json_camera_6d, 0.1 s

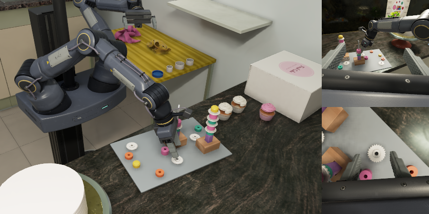R 55 147 1056, 32 81 49, -18 56 -81, 54. L -85 -343 1246, 17 63 -76, -98 6 -17, 110. Camera 786, 6 -82 -57
{"right": {"position": [0.055, 0.147, 1.056], "rotation": [0.929, -0.173, -0.327, -0.182, 0.556, -0.811], "gripper": 0.054}, "left": {"position": [-0.085, -0.343, 1.246], "rotation": [0.064, -0.777, -0.627, -0.984, 0.057, -0.171], "gripper": 0.110}}

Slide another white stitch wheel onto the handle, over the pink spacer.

{"right": {"position": [0.063, 0.168, 1.066], "rotation": [0.929, -0.173, -0.328, -0.183, 0.556, -0.811], "gripper": 0.055}, "left": {"position": [-0.085, -0.343, 1.246], "rotation": [0.062, -0.777, -0.626, -0.984, 0.058, -0.169], "gripper": 0.110}}
